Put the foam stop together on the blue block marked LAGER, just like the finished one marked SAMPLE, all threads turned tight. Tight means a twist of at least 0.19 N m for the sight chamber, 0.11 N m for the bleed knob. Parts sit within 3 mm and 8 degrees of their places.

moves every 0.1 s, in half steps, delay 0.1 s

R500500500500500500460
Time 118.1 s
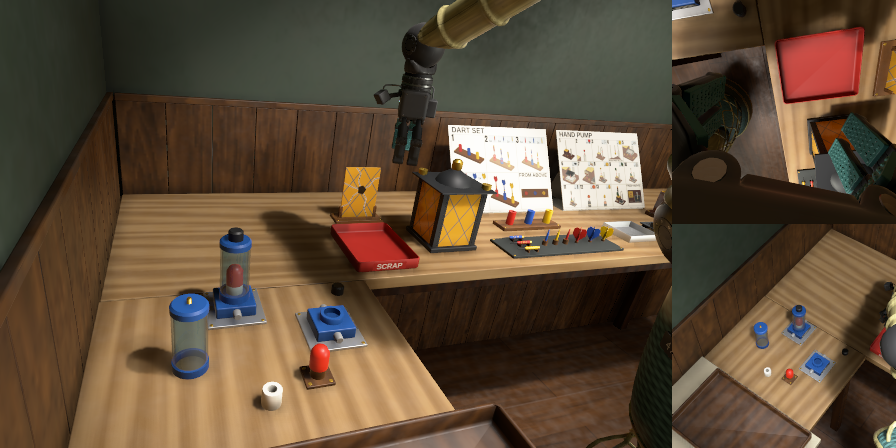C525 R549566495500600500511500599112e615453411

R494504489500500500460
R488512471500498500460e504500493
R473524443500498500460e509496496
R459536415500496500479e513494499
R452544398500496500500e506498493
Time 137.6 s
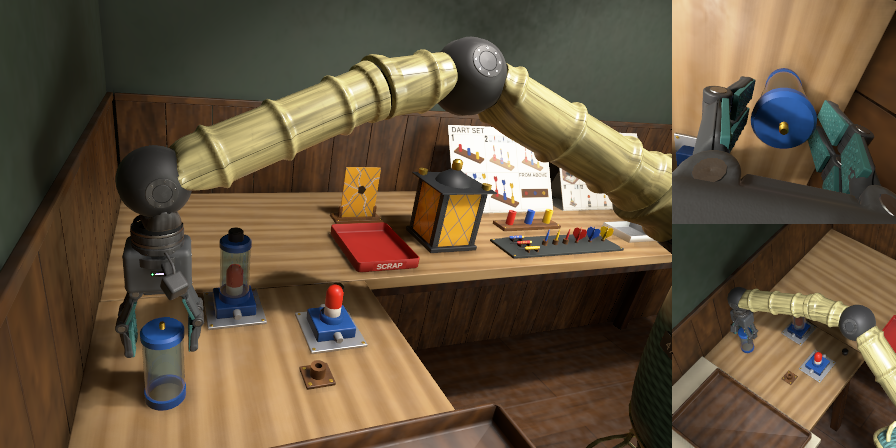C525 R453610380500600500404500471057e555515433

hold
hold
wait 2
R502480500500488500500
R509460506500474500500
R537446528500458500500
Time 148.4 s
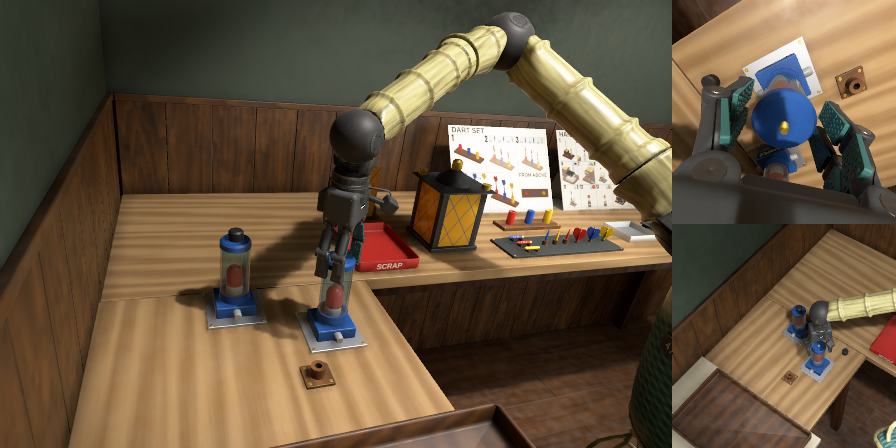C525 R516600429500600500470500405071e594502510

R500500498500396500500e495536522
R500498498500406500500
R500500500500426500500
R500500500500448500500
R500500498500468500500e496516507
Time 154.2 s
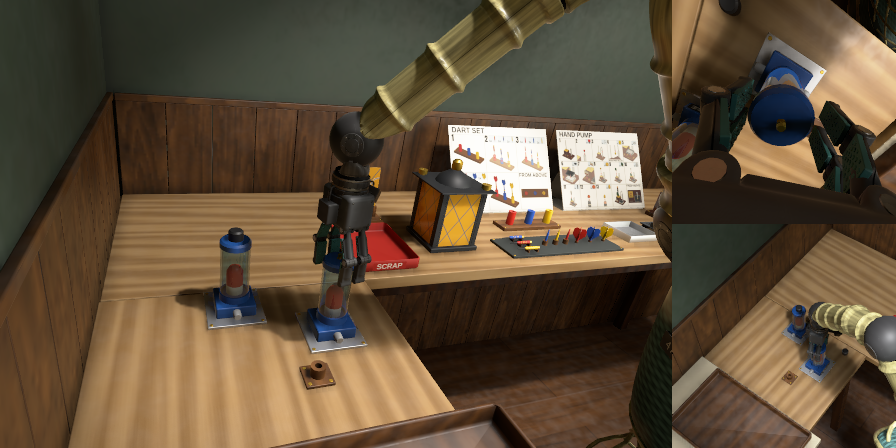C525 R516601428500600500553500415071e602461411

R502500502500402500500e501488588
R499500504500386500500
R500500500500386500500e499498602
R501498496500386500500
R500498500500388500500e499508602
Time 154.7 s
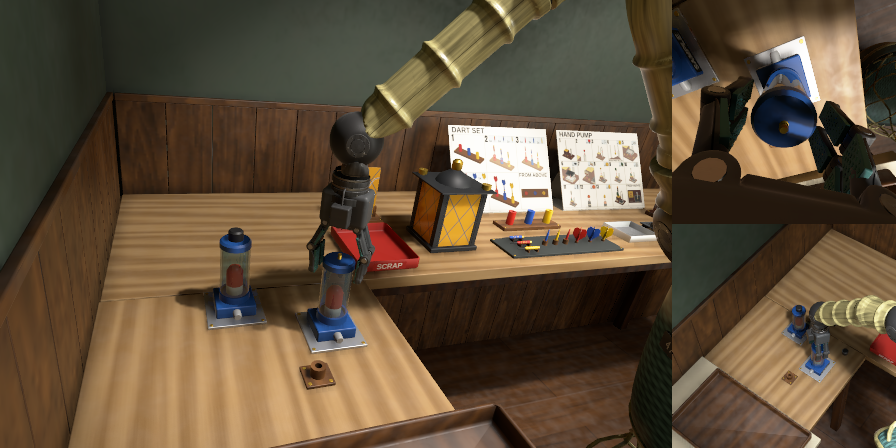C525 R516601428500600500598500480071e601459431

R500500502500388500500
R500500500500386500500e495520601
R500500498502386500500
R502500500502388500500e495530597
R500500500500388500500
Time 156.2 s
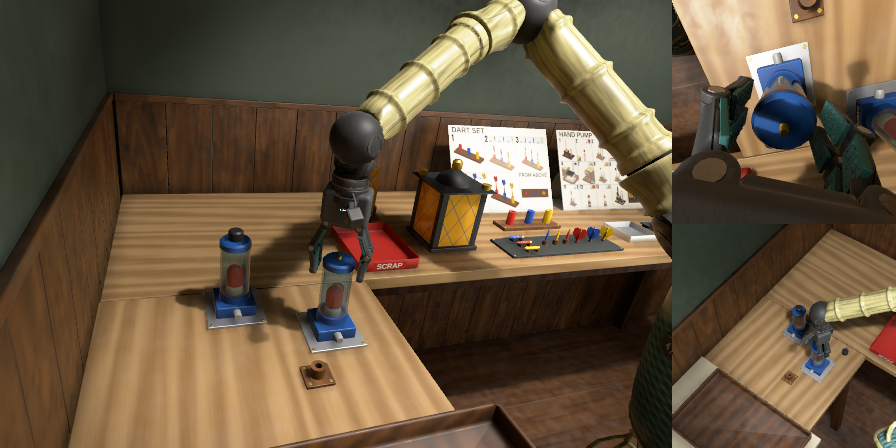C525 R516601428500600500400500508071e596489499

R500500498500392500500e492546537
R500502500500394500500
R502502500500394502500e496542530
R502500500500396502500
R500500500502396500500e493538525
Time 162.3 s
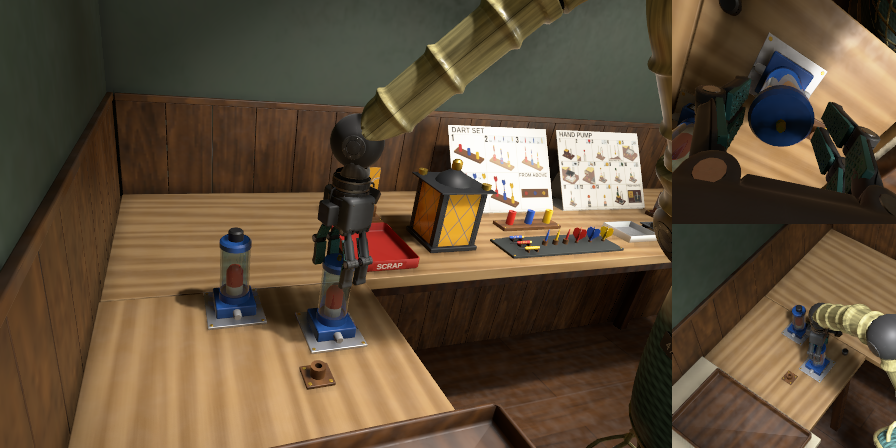C525 R516602428499600500554501416076e602460413

R502452502500434500500
R502436509500410500500e536468590
R506432530500400500500e539472615
R507444553500400500476e536482628
R508482569500400498500e518502637
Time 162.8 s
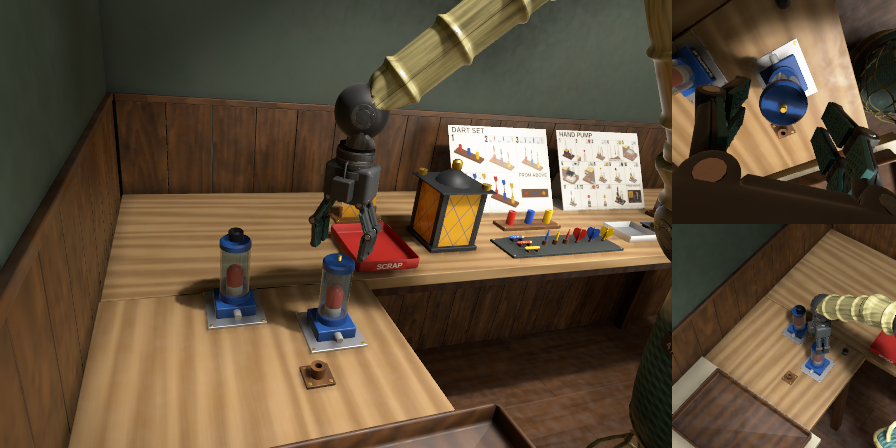C525 R517589431499600500595501468076e609454432

R508520579500400498500e501520639
R508548579500400500500e493536638
R509558573502400500500e490544631
R511566564502400500500e486554622
R509572553502400500500e484560611
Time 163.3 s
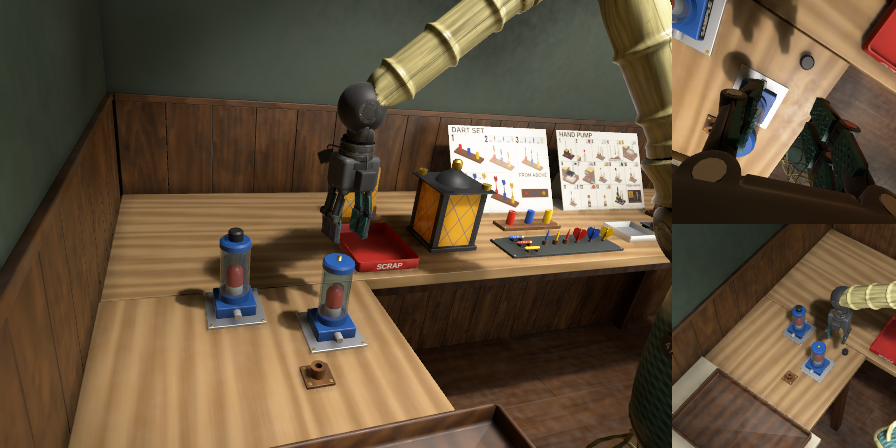C525 R519594451500600500581500559052e610460469

R505574542502400500500e482566601
R503572531500400500500
R504566519500400500500
R503560513502402500500
R501548506502414500500e486554554
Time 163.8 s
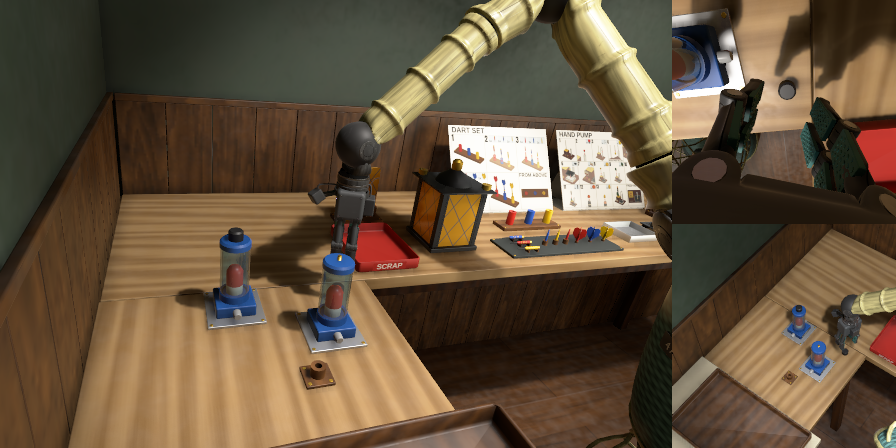C525 R520614462500600500497500600052e605478496

R500536500500432500500e490548545
R500524500500456502500e494530527
R502514500500476502500
hold
R500502498500498500500
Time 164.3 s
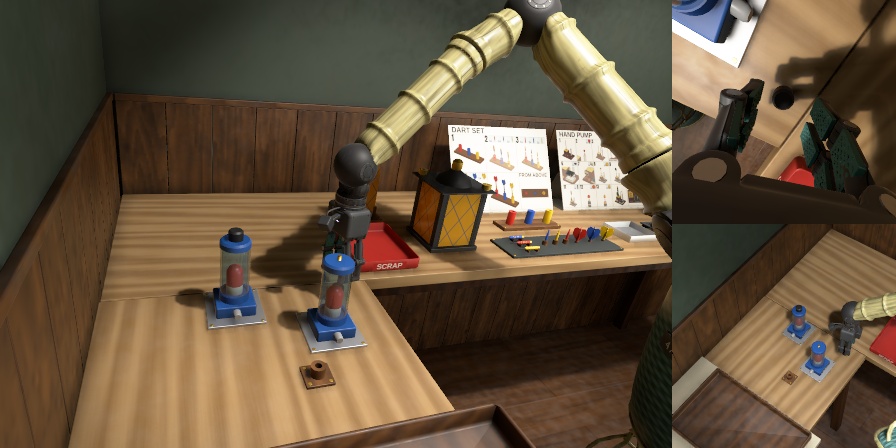C525 R520623463500600500445500583052e602488506

hold
hold
hold
R500512498
R498526498
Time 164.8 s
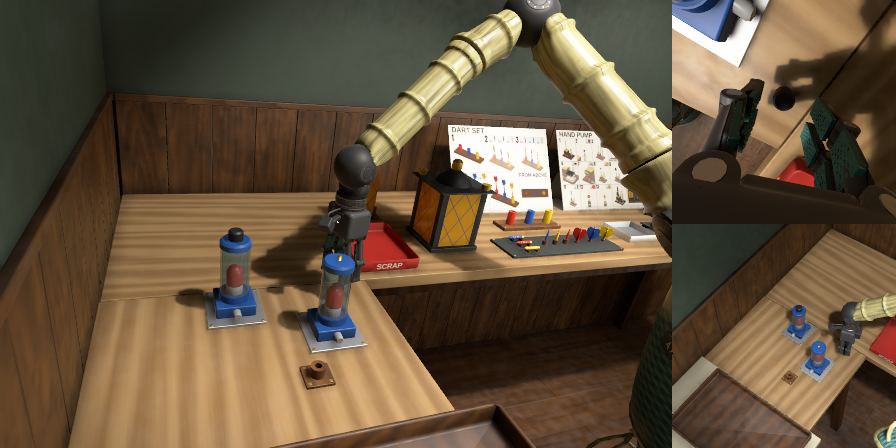C525 R520623463500600500444500583052e602489506

R498534498
R500534498
R500526498
R500514500
R500506500
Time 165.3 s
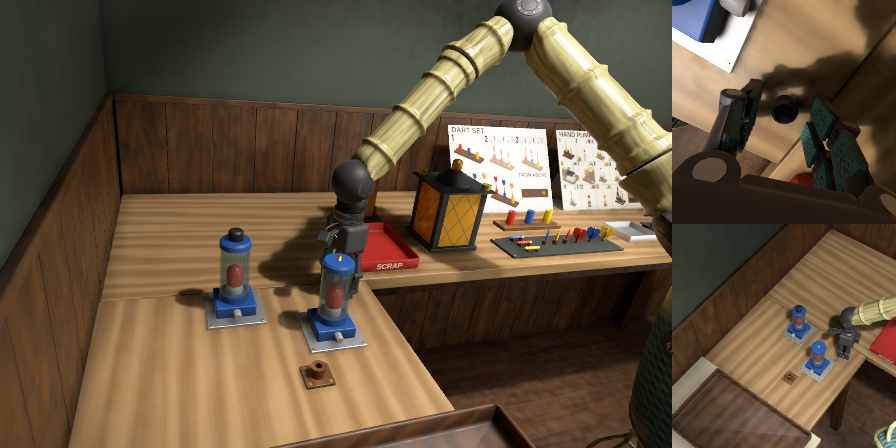C525 R520631462500600500444500583052e597492505

hold
hold
R500500500502500500462
hold
hold
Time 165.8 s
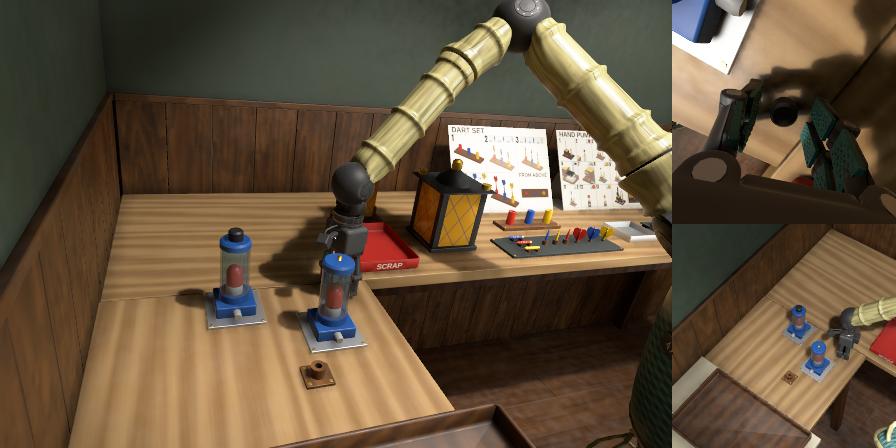C525 R520632463500600500444500583048e597492504

hold
hold
hold
R500488498500484500500e510508519
R500472498500462500500
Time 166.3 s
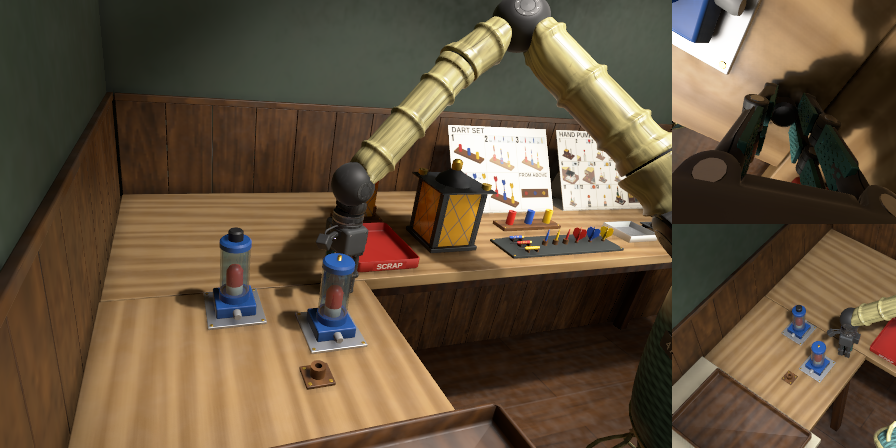C525 R520632462500600501443499582024e597492504

R502450500500434500500
R502430498500412498500
R500416492500402498500e543512548
R499412485500400500500e538514543
R497412477500400500500e529510529
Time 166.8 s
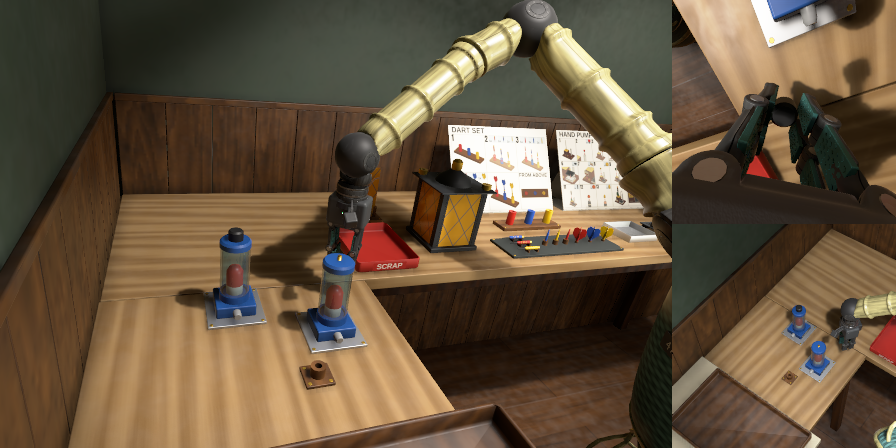C525 R520615461500600500402500522024e606494515

R495414464500400498500e517506516
R494420450500400498500e501504504
R494428441500400500500e490504498
R492436433500398500500e482504490
R491442427500398500500e473506484
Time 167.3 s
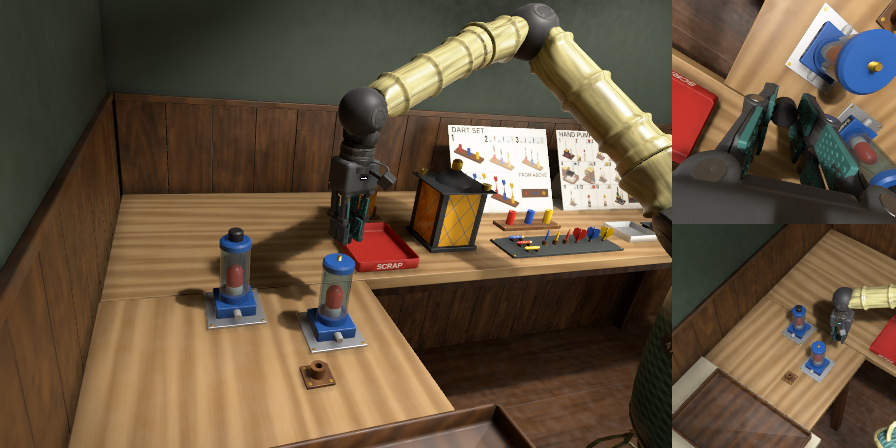C525 R519593450500600500426500433024e609495519

R491448427500400500500e469506481
R493456429500400500500e469508481
R493476437500400500500e466518485
R492496449500402500500e465526490
R497518469498414500500e471532500
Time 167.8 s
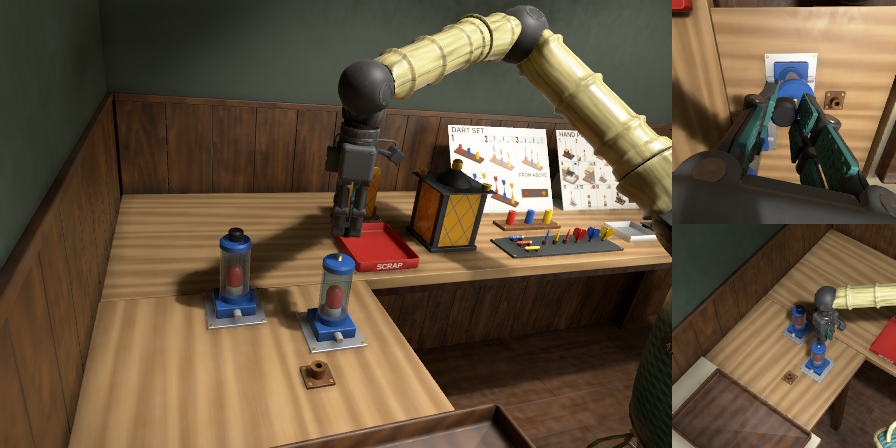C525 R517582431500600501512501401024e601498514

R499528484498432500500e480532508
R501524496500456500500
R500516498500476500500
hold
R500502500500498500500
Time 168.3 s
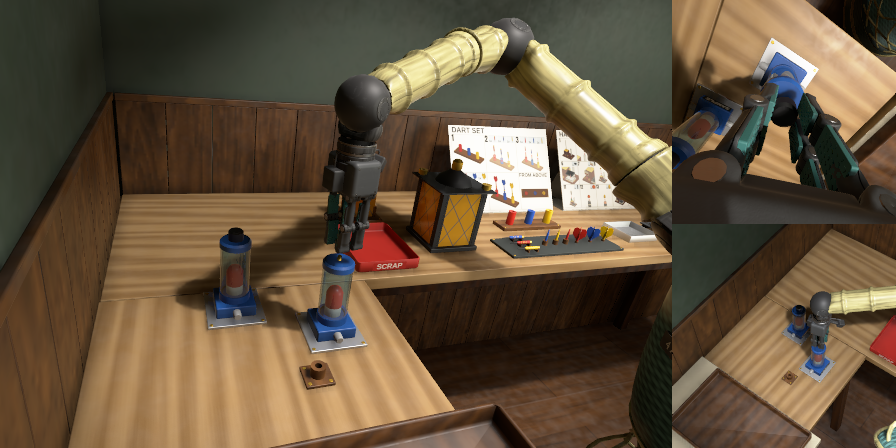C525 R517587428500600500556500417024e596504514

hold
hold
hold
R498506500500494500500
R496514499500488500500
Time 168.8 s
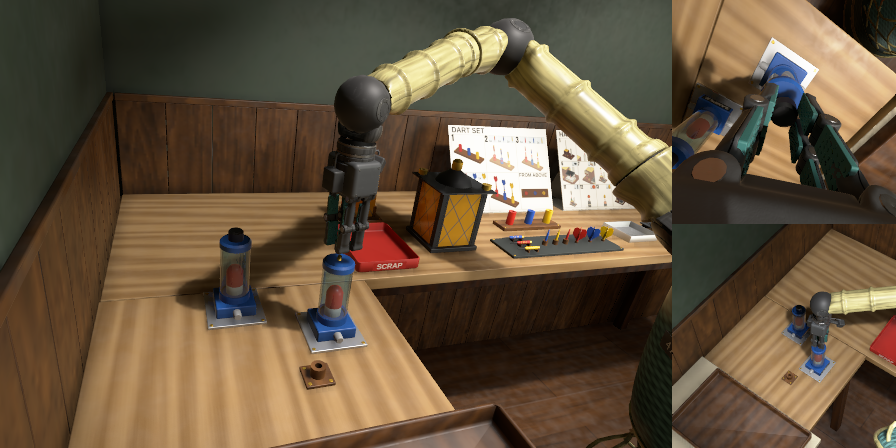C525 R517588428500600500556500417024e596504515

R496518499500484500500
R498514500500484500500
R502510500500490500500
R502510500500494500500
hold
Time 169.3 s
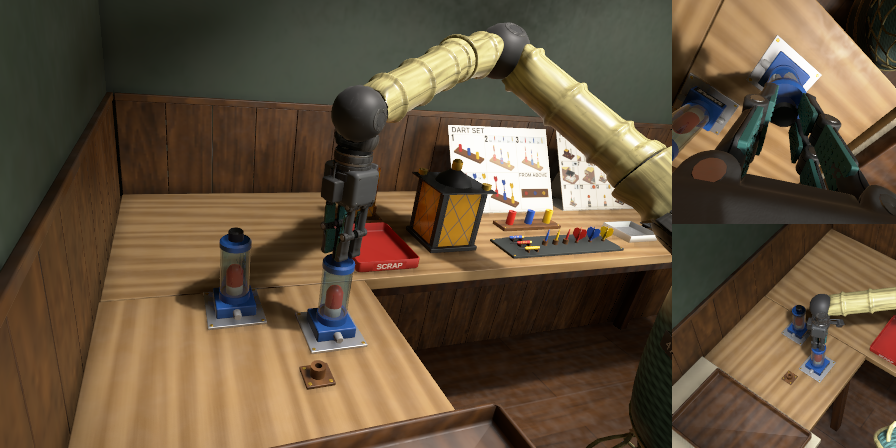C525 R516592428500600500566500425024e595507515

hold
hold
hold
R500500498500544500500e503490495
R500500498500588500500
R500500498500604500500e508466481
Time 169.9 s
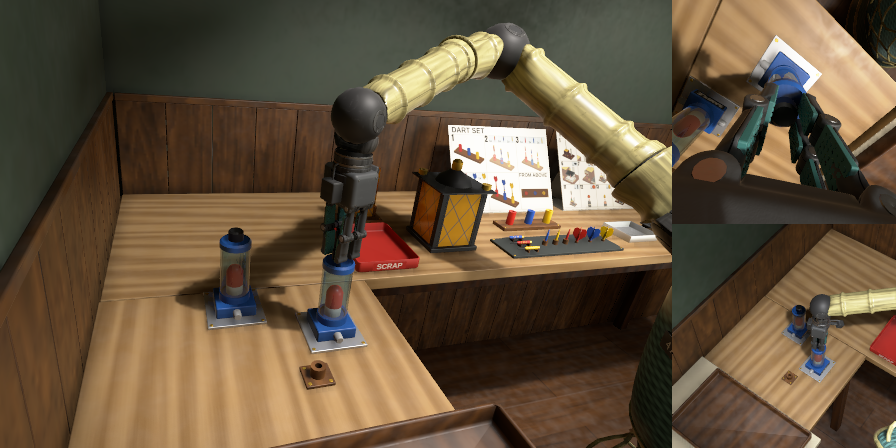C525 R516592428500600500556500417024e595506515

R500500498500604500500
R500500498500604500500e507462477
R500500498500608500500
R500500498500610500500e508458471
R502500498500608500500
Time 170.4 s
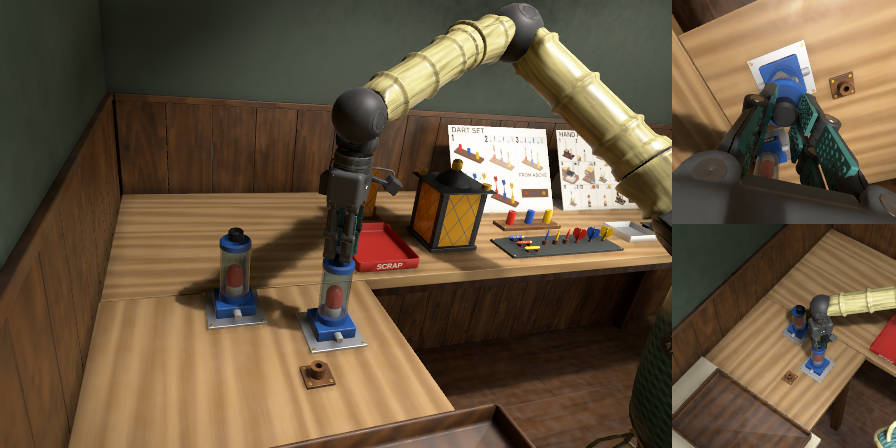C525 R516592428500600500460500408024e597496508

R502500498500608500500e510456465
R500500498500608500500
R500500498500610500500
R501500496500612500500e511450449
R501500496500614500500
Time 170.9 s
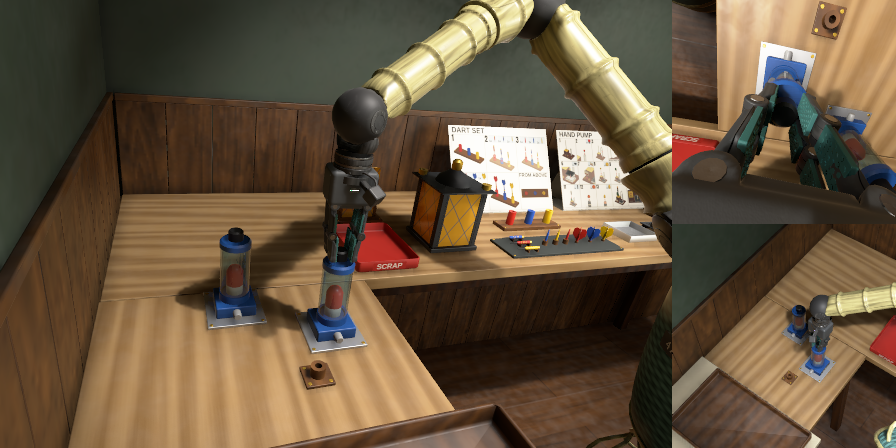C525 R516592429500600500401500488024e600483497

R501500496498614500500
R501500496498614500500e511450431
R501498496500614500500
R501498496500614500500e509454420
R501500494498614500500
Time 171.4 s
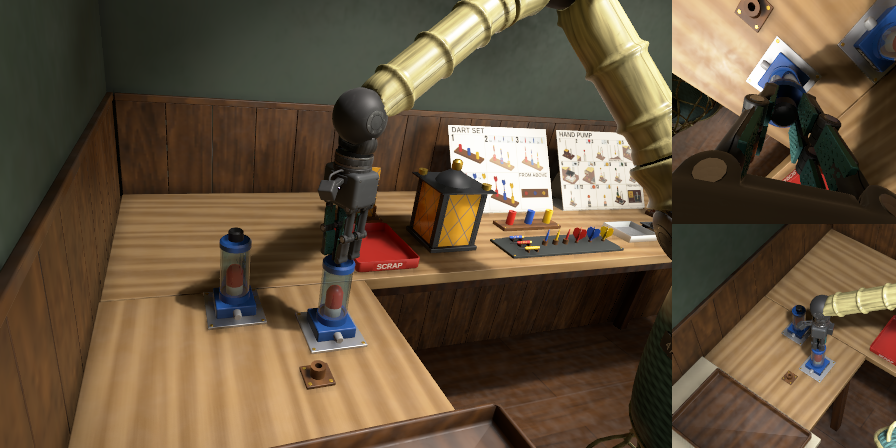C525 R516592429500600500443500582024e603469479

R501500494498614500500
R501500494498614500500
R501500494498614500500e505470403
R499500494498614500500
R499500494498614500500
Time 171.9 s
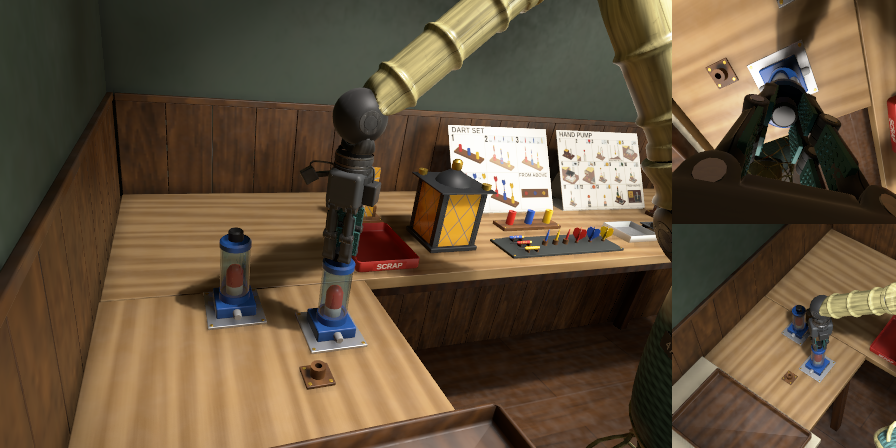C525 R516592429500600500547500589024e606458454

R499500494500614500500e503488398
R499500494500614500500
R499500494498614500500
R499500494500614500500
R499500494500614500500e498512395
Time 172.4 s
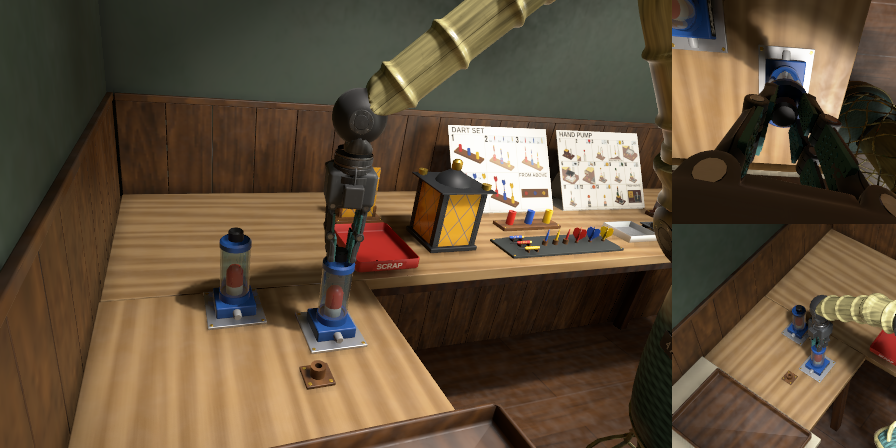C525 R516592429500600500600500499024e607456427

R499500494500604500500e497512418
R499500494500578500500e498506463
R499500494500554500500e500500498
R499500494498534500500
R499500494498518500515e501500506
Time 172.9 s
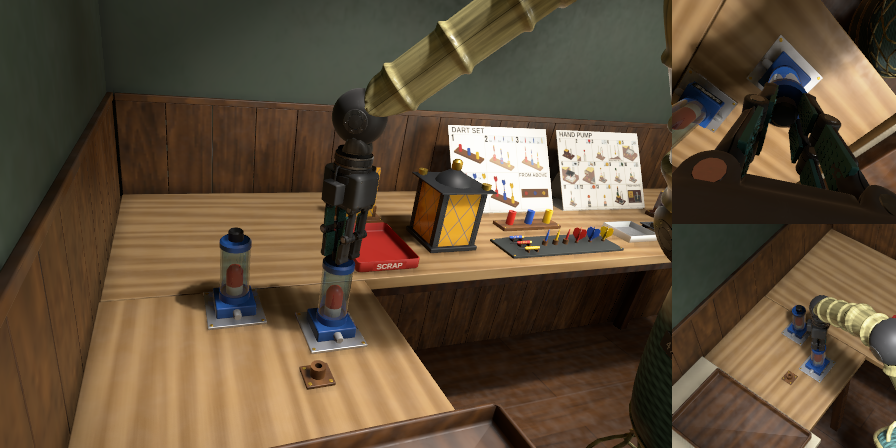C525 R516592429500600501566501425024e607457411

R499500494500506500500
hold
hold
hold
hold
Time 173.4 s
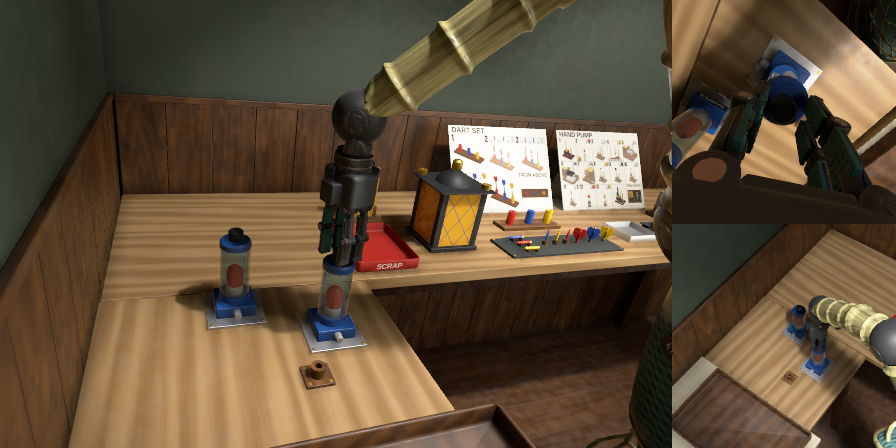C525 R516592428500600501560501420039e607457411

hold
R500500500500452500500
R500500500500404500500e501486592
R502500502500388500500
R502500500500386500500
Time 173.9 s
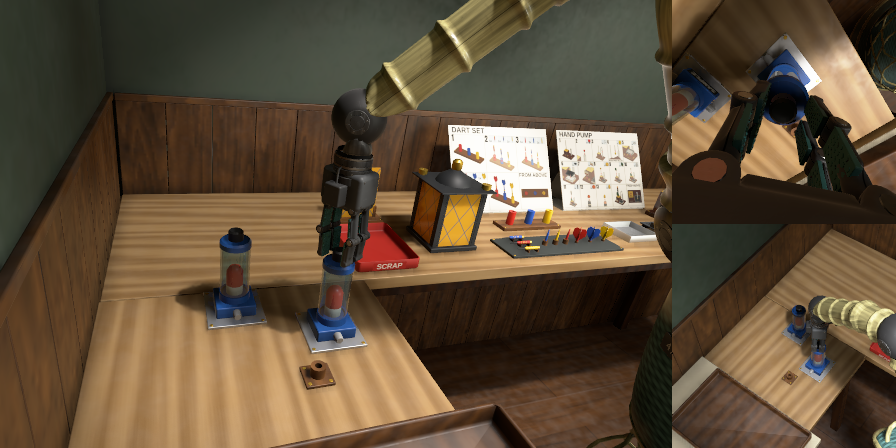C525 R516592428500600500584500446039e607456420

R501498496500386500500e499504608
R500498498500386500500
R499500504500386500500
R500500502500386500500e494522605
R500498498500386500500
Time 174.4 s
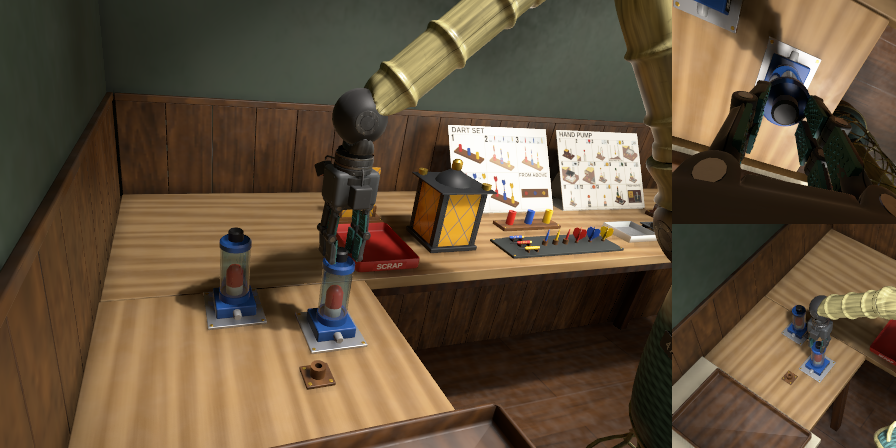C525 R516592429500600500587500550039e606457448

R500498500500386500500e493534601
R500500500500388500500
R500502500500388500500e490544592
R500500498502386500500
R500500500502386500500e490550584
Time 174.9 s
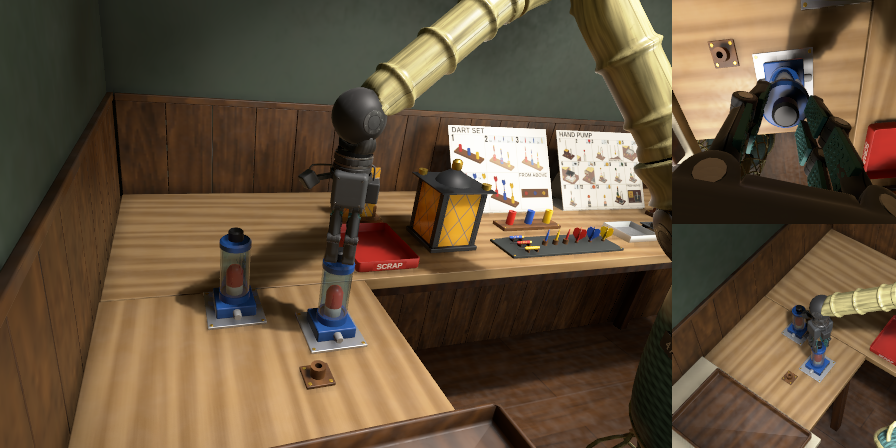C525 R516592428500600500496500600039e603467475

R502500500500386500500
R502502500500386500500
R500500500500386500500e489554563
R500500498500386500500
R500502500500388500500e489554551
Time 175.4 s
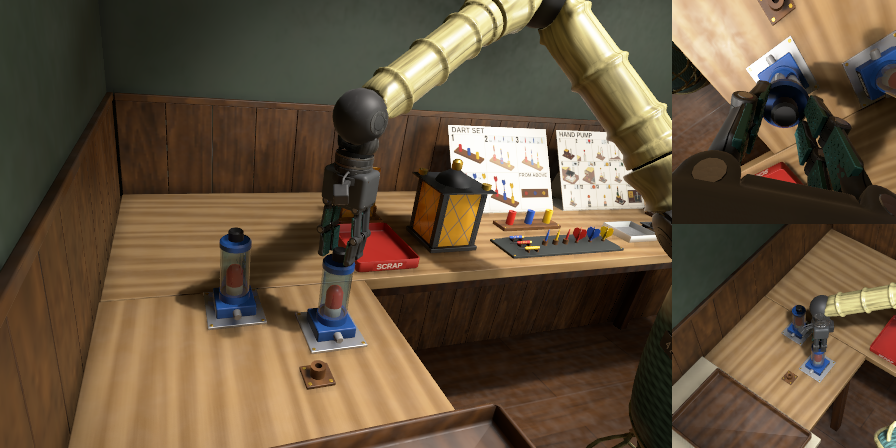C525 R516592428500600500409500542039e600481495

R500502500500390500500
R500500498500392500500e489548541
R500498498500392500500
R502500500500392500500e491546533
R500502500500392500500
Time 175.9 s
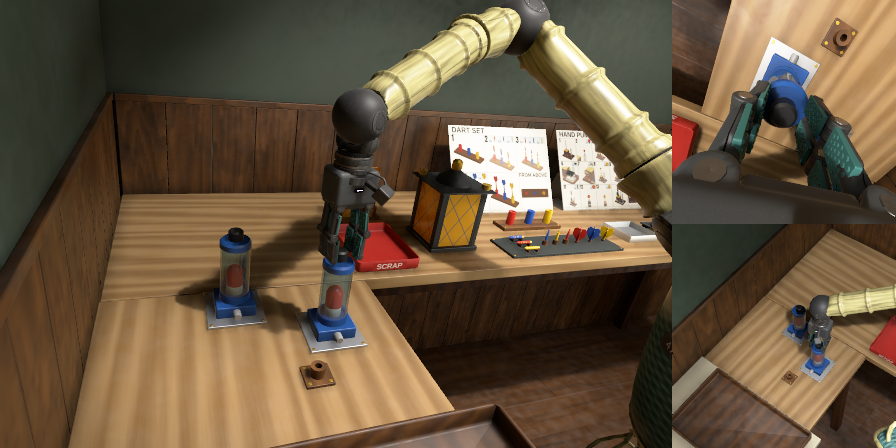C525 R516592428500600500418500442039e597494507

R500502500500392500500e490542527
R500500498500394500500
R500500498500396500500e493536521
R500500500500396500500
R500500500500404500500e494532517
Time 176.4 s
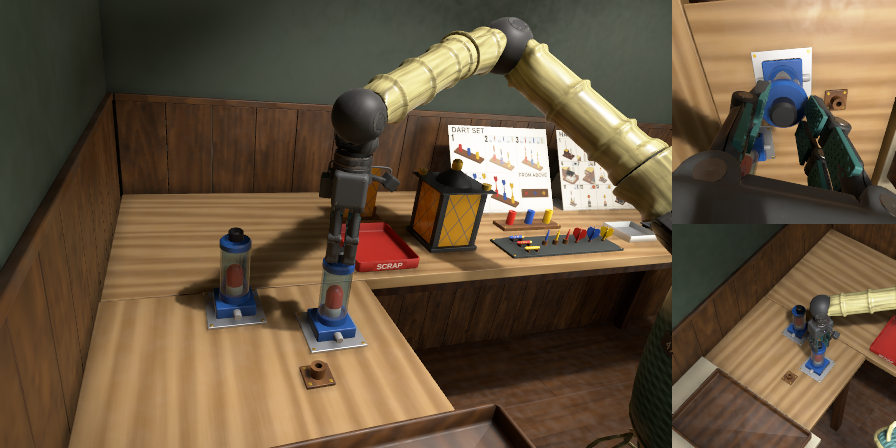C525 R516592428500600500506500400039e595505514

R500498498500426500500
R500500498500448502500
R500500500500466502500
R502500500500482500475
hold
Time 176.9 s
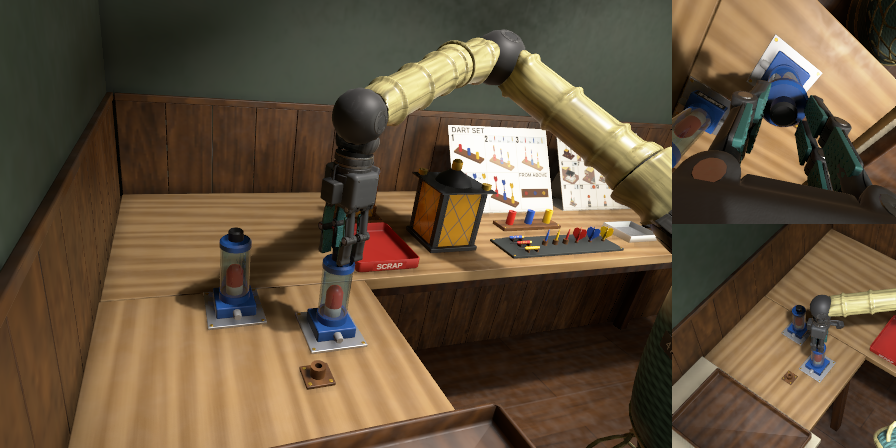C525 R516592428500600500564500423039e594510517

R500500498500498500500
hold
hold
hold
R500500498500544500500e499492494
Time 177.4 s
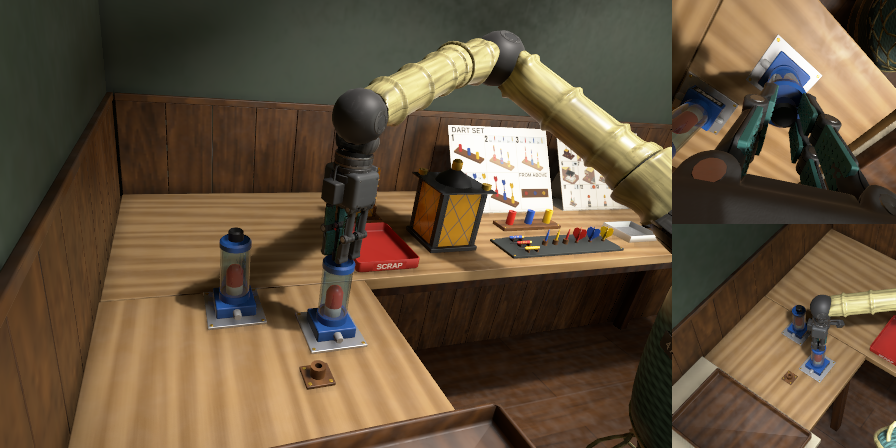C525 R516592429500600500567500425024e594511517

R500500498500588500500
R500500498500604500500e506470483
R500500498500604498500
R500500498500604498500e506468483
R500500498500604500500
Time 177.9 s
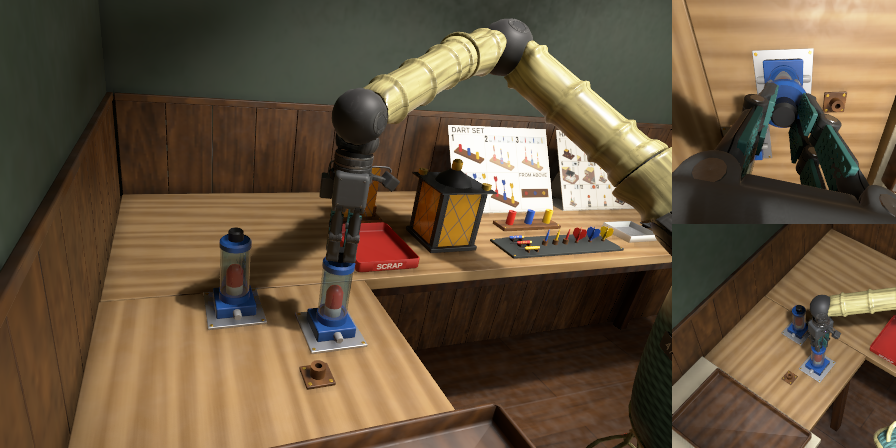C525 R516592428500600500491500400024e595505514

R500500498500604500500
R500500498500608500500e508462473
R500500498500610500500
R500500498500608500500e509458469
R500500498500608500500
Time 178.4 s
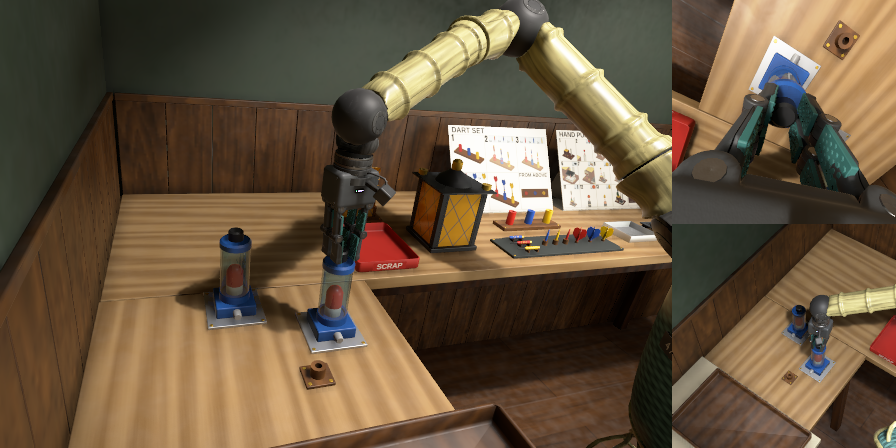C525 R516593428500600500410500456024e597494507

R500500498500610500500e510454461
R500500498500610500500
R500500498500610500500
R500500498500612500500e510448445
R500500498500614500500
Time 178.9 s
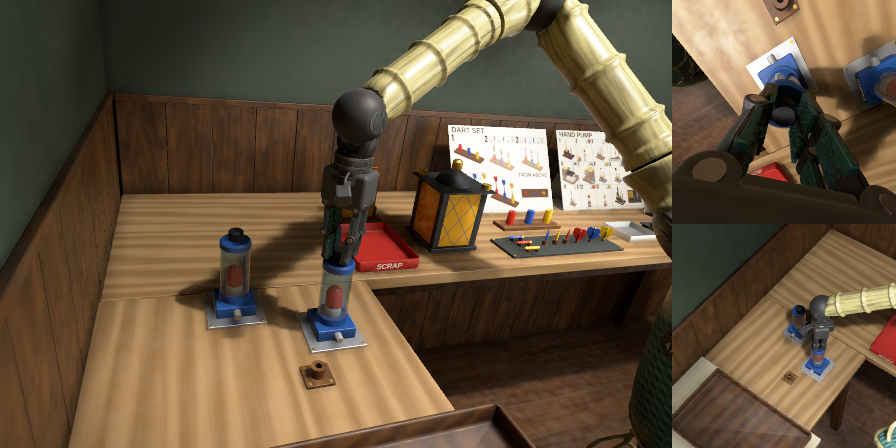C525 R516593428500600500417500556024e600481495

R500500498498616500500e510450433
R501500496500616500500
R501500496500614498500e509452420
R501500496498614500500
R501500496498614500500
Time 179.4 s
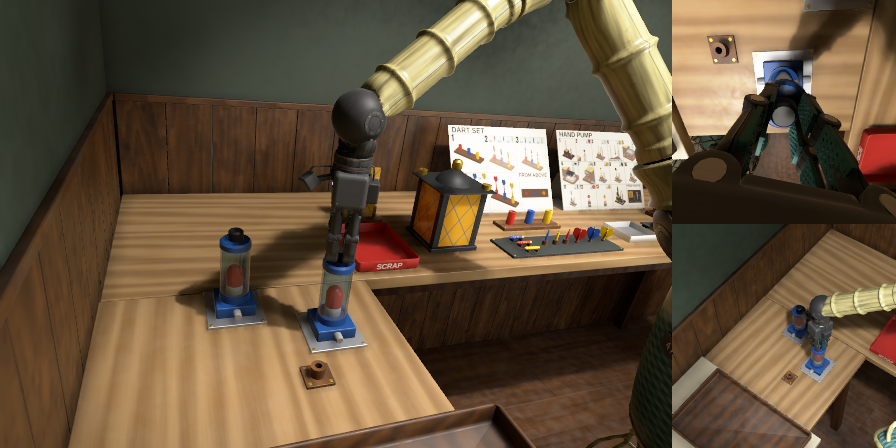C525 R516593429500600500511500599024e603467476

R501500496500614500500e508464406
R501500494500614500500
R501500494500614500500
R501500494500614500500e503480398
R501500494500614500500
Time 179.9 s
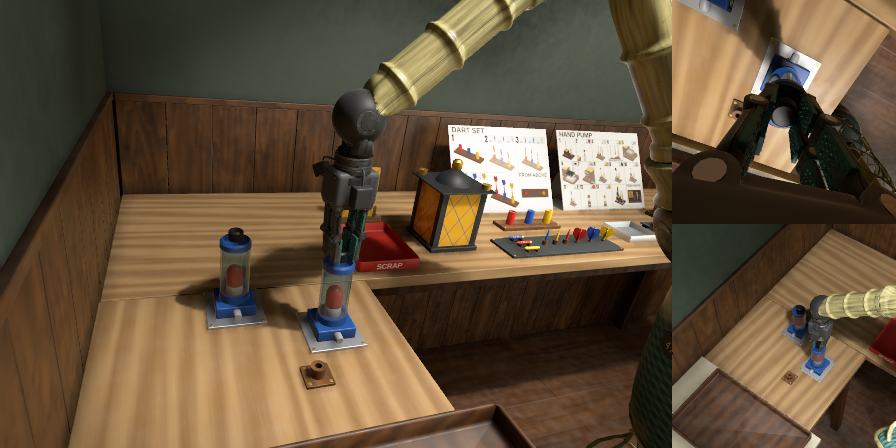C525 R516593429500600500594500535024e606458449

R501500494498612500500
R499500494498614500500
R499500494500608500500e499504400
R499500494500584500500
R499500494500558500500
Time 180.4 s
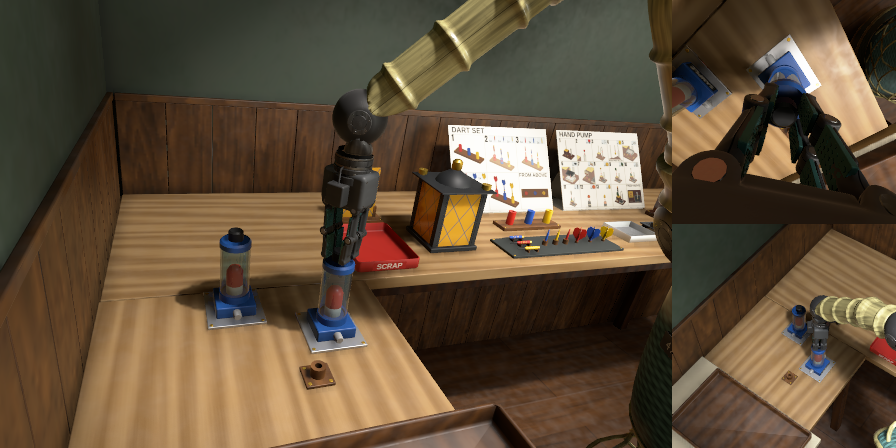C525 R516593429500600500578500437024e607456422

R499500494500536500500
R499500494500520500515
R499500494500508500500
hold
hold
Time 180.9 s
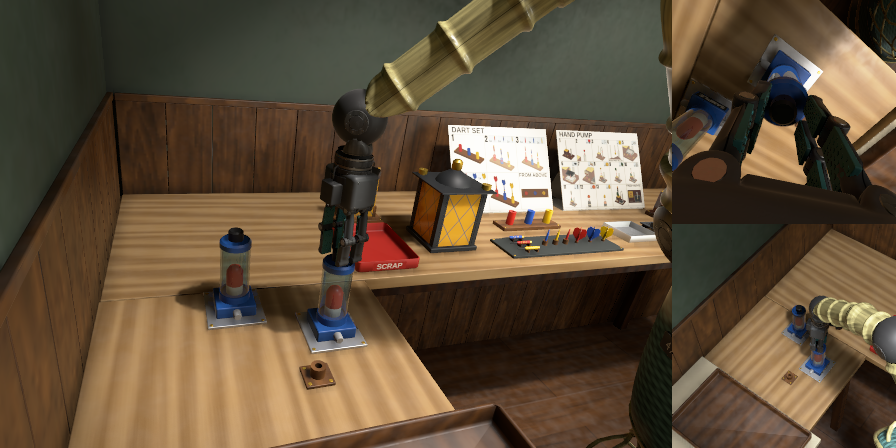C525 R516593428500600500560501420040e607457413

hold
hold
hold
R500500500500452500500
R500500500500404500500e501490592
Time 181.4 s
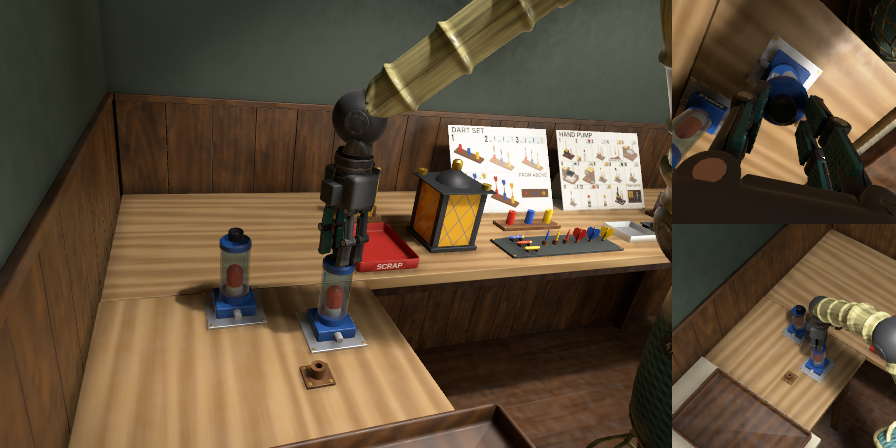C525 R516593428500600500564501423039e607457413

R502500502500388500500
R502500502500386500500e500500606
R500498498502386500500
R500498498502386500500e496512605
R500500500500386498500
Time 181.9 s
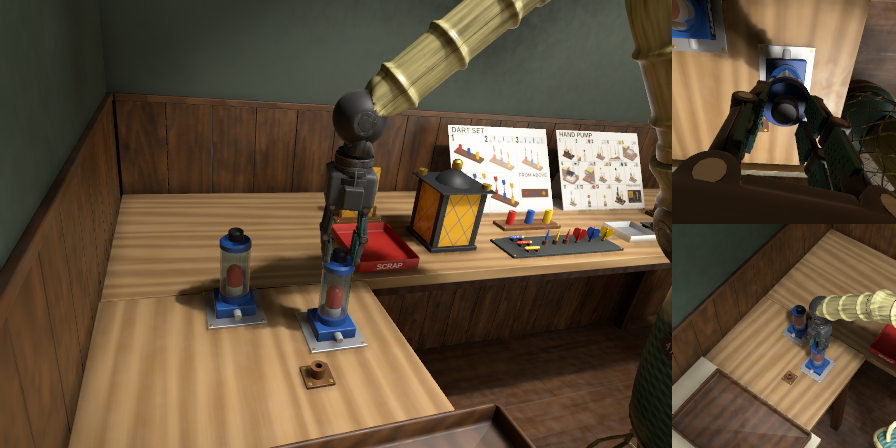C525 R516593428499600501598500519039e606456439

R500500502500386498500
R500500500500386500500e493530601
R500498498500386500500
R502500500500388500500e492540596
R500500500500388500500
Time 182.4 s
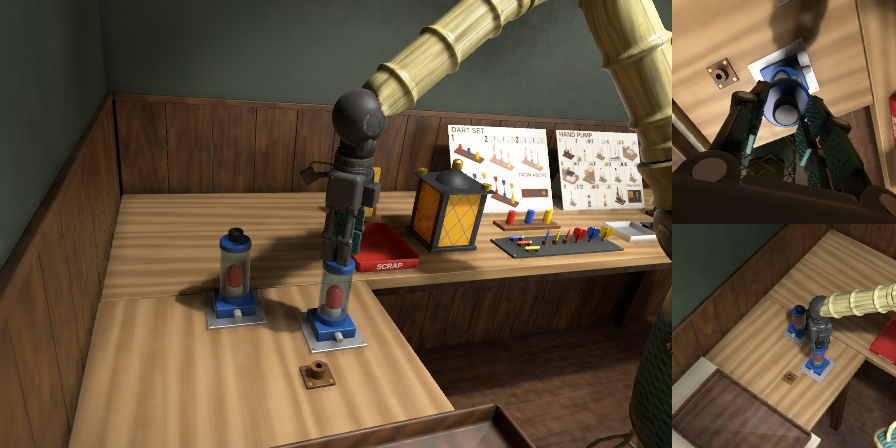C525 R516593428500600500528500596039e604463467

R500502500500386500500
R500500500500386500500e489552581
R500500500500386500500
R500500500500386500500e489556569
R500500498500386500500
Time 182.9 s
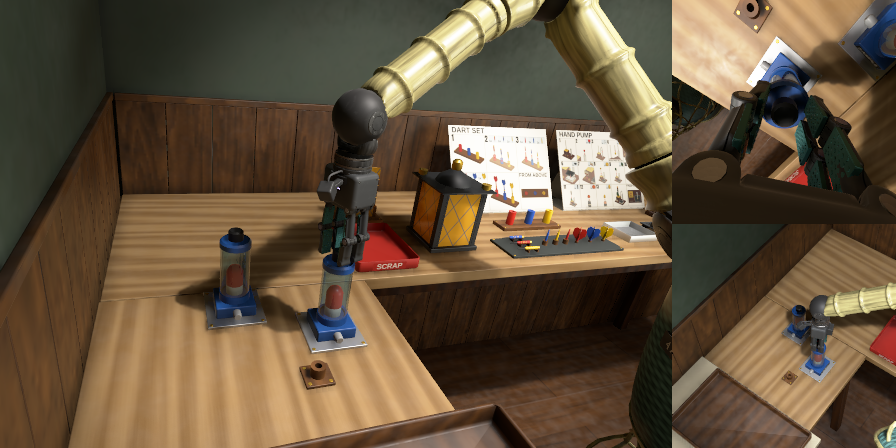C525 R516593428500600500428500569039e601476489

R500500500500386500500e488554555
R502500500500388500500
R502502500500390500500e488550545
R500502498500392500500
R500500500500392500500e490546535
